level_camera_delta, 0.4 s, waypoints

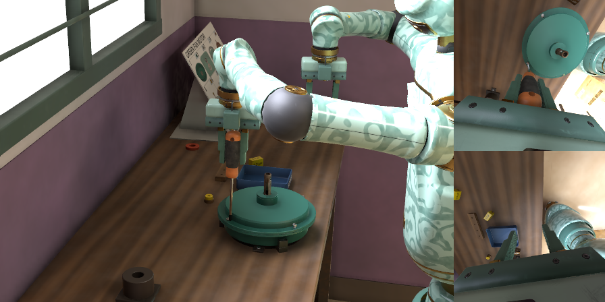R 251 610 1857, 0 100 0, 100 0 -4, 52. L 19 603 1473, -1 100 -1, 99 1 -14, 31. Base. Camera 801, 0 37 93, 100 -1 0

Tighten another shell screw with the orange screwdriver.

R499500500 L499504497500569500491 B500500500
